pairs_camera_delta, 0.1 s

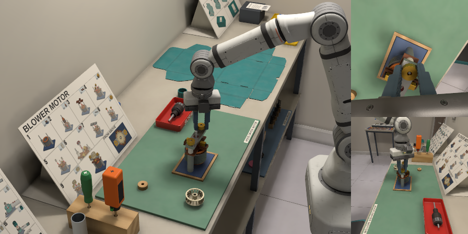R 83 28 1641, 1 83 55, 99 -7 9, 24. Camera 1067, 0 -83 -55

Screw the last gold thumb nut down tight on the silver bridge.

position x=+0 y=-1 z=+0 rotation rx=+0.1 ry=+24.3 rz=+16.7 grip=-24
